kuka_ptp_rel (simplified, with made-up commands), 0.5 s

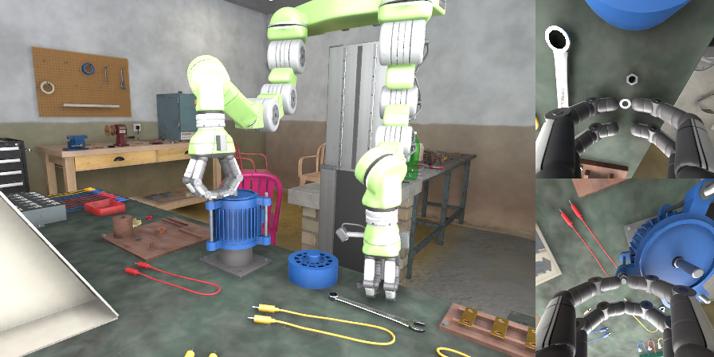R joints -21 31 30 50 132 138 -16, 602 18 176, 2 8 -100, -97 25 0, 6, tips 18 -12 131, 18 10 132, -18 5 129, -18 -6 129. L joints 17 -22 59 54 31 -111 34, 431 331 -1, -2 8 -100, -97 -26 0, 15, tips 18 16 131, 18 -15 130, -18 -15 130, -18 16 130. Torso joints 803. Base. Camera 1076 572 356, -75 -64 -18, -65 76 1

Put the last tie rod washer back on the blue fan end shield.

R: PTP_REL {A1 -0.42, A2 2.57, A3 -7.86, A4 7.41, A5 -5.45, A6 0.54, A7 59.10}
R: GRIP(0.0)
L: PTP_REL {A1 0.05, A2 -0.16, A3 0.07, A4 0.13, A5 0.03, A6 -0.02, A7 -0.04}
L: GRIP(15.2)
